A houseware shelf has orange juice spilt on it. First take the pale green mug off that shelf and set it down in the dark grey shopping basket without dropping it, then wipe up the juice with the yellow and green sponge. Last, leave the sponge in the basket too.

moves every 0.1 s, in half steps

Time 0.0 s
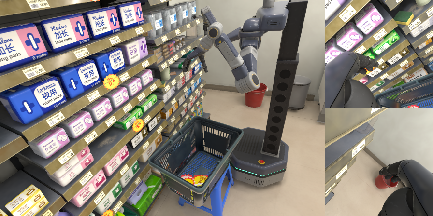C531 R586602713496600498537503593096t515488623i521606624m504606625r487607622l472604602e595596630 L532602512500600500586500449096t515512623i521394624m504394625r487393622l472396602e591614476

R504500500 L504498500
R516502495500500504500 L503506514504494500500e508504499
R539506489499498512500 L505520537510486501500e522506496
R553508484499498518500 L508532557516480499500e537510493
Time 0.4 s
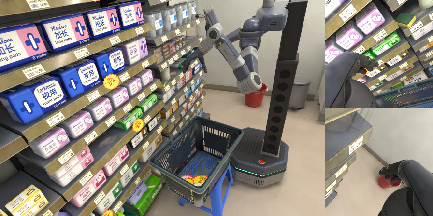C531 R590603712490599498536506593096t515488623i521606624m504606625r487607622l472604602e596597628 L532605517500600505589502455096t515512623i521394624m504394625r487393622l472396602e593614475

R560510483498498520500 L508542573520474500500i500501500m500501500r500501500e532522503
R553510484499496518500 L508546581522472500500
R541508487499498514500 L508548583522470500500t500499500l500501500
R525504492499500508500 L506548581522470500500
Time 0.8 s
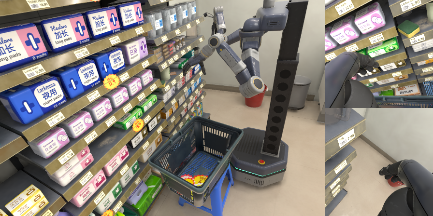C531 R600604709478597497534511593096t515488623i521606624m504606625r487607622l472604602e596599625 L533616535498598521597507477096t515511623i521395624m504395625r487394622l472397603e598622479

L506550581522470500500t500498501i500501501m500502500r500502500l500501501
L508548581522470500500t500500501i500500501m500501500r500501500l500501501e504564556
R504500500 L508546583522470500500t500498501i500502501m500502500r500502500l501503502e505566565
L506546583522470500500t500499500i500501500m500499500r500499500l500499500e511562569
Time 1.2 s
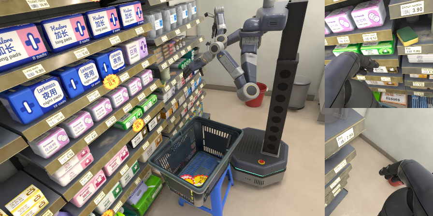C531 R600604708477597497534511593096t515488623i521606624m504606625r487607622l472604602e596599625 L533627554492593537600509501096t515510624i521397625m504396625r488396622l472398604e599636491

L504544583524470502500m500499500r500499500l500499500
L499542584524472502500t500501500m500499500r500499500
L497540584524472502500
L497528560516478503500e531538571
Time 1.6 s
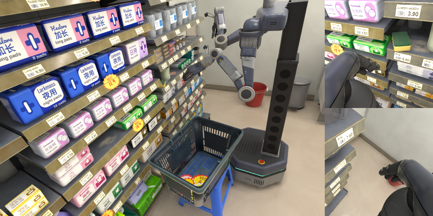C531 R600604708477597497534511593096t515488623i521606624m504606625r487607622l472604602e596599625 L532636573482585550597507523096t515510624i521401626m504395625r487395622l472397603e604648508

L500512526506490502500e524524552
Le519516538
L502502502502498500500m500501500r500501500e519514538
L498514530510490503500e532518555
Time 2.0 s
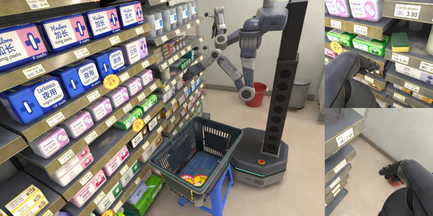C531 R600604708477597497534511593096t515488623i521606624m504606625r487607622l472604602e596599625 L531637576479583551596508528096t515510624i521401626m504396625r487395622l472397603e609652518

L491528561518480503500e556520585
L486532581524476506500e561512595
L481528589525474508500e546504578
L475522588525474510500e538498577
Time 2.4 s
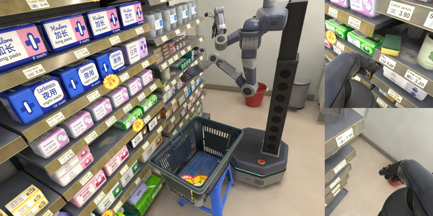C531 R601605709477597496534511593096t515488623i521606624m504606625r487607622l472604602e596599625 L527643594465572560589506546096t515511624i521401626m504396625r488396622l472397603e620655537

L473520590527476512500e543490590
L465516588527478514500
L461512589527480516500
L455504581525480516500
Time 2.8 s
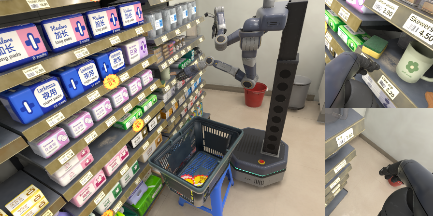C531 R601605709477597496534511593096t515488623i521606624m504606625r487607622l472604602e596599625 L517646615448555565580504560096t515511624i521401626m504396625r488396622l472397603e628651558

L456498569523484518500
L462496551517488515500
L471498534511492511500
L485498517508496507500
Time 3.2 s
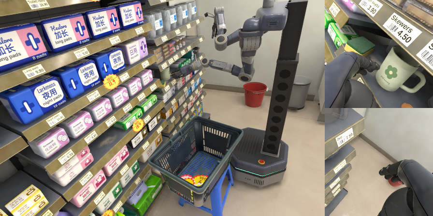C531 R601605709477597496534511593096t515488623i521606624m504606625r487607622l472604602e596599625 L509644626438542566574505567096t515511624i521401626m504396625r488396622l472397603e628645573

L496500504
hold
hold
hold
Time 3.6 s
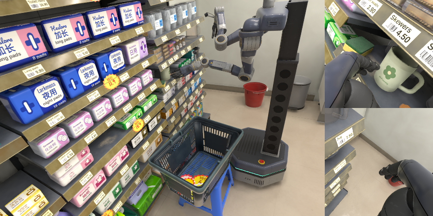C531 R601605709477597496534511593096t515488623i521606624m504606625r487607622l472604602e596599625 L508644626437541566574505567096t515511624i521401626m504396625r488396622l472397603e628645574

hold
hold
R502498498 L502500494
hold
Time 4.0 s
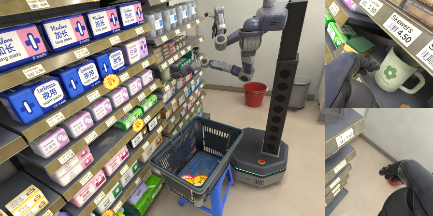C531 R601605709477597496534511593096t515488623i521606624m504606625r487607622l472604602e596599625 L508644625437541566574505567096t515511624i521401626m504396625r488396622l472397603e628645573

hold
hold
R502498498 L477500488
L454500478
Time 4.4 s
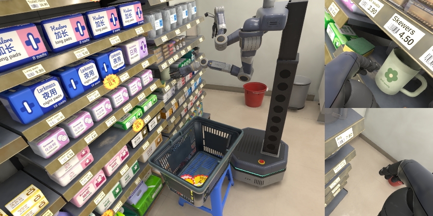C531 R601604709477597496534511593096t515488623i521606624m504606625r487607622l472604602e596599625 L505645624437541566574505567096t515511624i521401626m504396625r488396622l472397603e626645574

L443500479
L447500488
L454500498500498500500
L463498509
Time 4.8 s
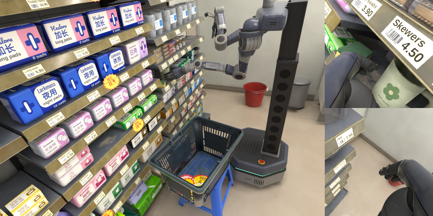C531 R601604709477597496534511593096t515488623i521606624m504606625r487607622l472604602e596599625 L493645622437541566574505567096t515511624i521401626m504396625r488396622l472397603e619643580

L469498518
L470498522
L472498522
L474498520
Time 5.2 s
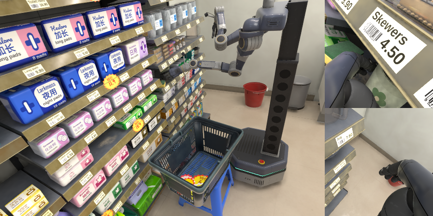C531 R601604709477597496534511593096t515488623i521606624m504606625r487607622l472604602e596599625 L486645627437541566574505568096t515511624i521401626m504396625r488396622l472397603e613638586

L487500511
L498498502
hold
Lt500493501i500499499m500504500r500504500l500501501
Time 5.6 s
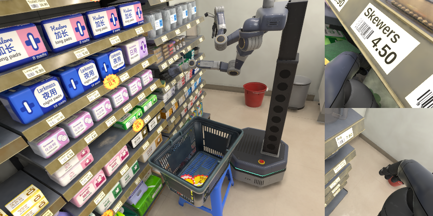C531 R601604709477597496534511593096t515488623i521606624m504606625r487607622l472604602e596599625 L485645628437541566574505568096t515510624i521401626m504396625r488396622l472397603e611637587

Lt500486501i500507499m500512500r500512500l500507504
Lt500487500m500512500r500512500
Lt500490500i500506499m500512500r500512500l500510504
Lt500503500i500503500m500511500r500510500l500511503
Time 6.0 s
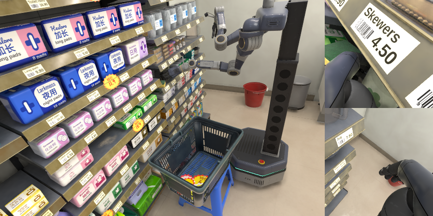C531 R601604709477597496534511593096t515488623i521606624m504606625r487607622l472604602e596599625 L485645628437541566574505568074t515498624i521408626m504409625r488411622l472409608e611637587

Lt500489501m500502500r500502500l500503501
Lt501474499i500509501m500502500
Lt501462496i500513500m500503499
Lt501468496i500515500m500508499r500501500
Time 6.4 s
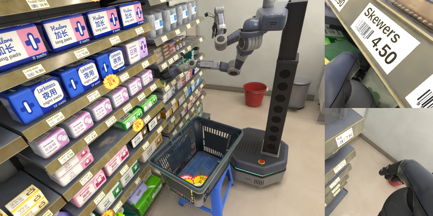C531 R601604709477597496534511593096t515488623i521606624m504606625r487607622l472604602e596599625 L485645628437541566574505568071t515493625i521407626m504407625r487410622l473412610e611637587

Li500518500m500511499r500506500l500498499
Lm500512499
hold
Lr500506500
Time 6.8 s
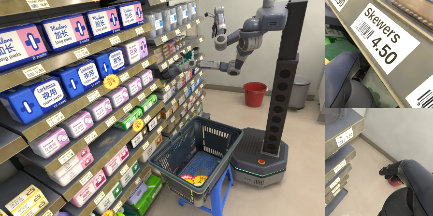C531 R601604709477597496534511593096t515488623i521606624m504606625r487607622l472604602e596599625 L485645628437541566574505568070t515494625i521408626m504408625r487412622l474414610e611637587

hold
hold
hold
L502498500
